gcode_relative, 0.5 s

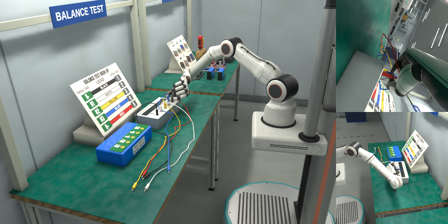R 683 -121 114, 70 68 -21, -69 72 6, 0, tips 25 54 154, 26 79 156, 9 64 89, -15 61 79, -31 60 72. Base. Camera 229 1411 756, 26 -87 -42, -96 -26 -5

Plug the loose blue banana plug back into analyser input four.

G91 G1 X-0.6 Y-0.5 Z-7.2
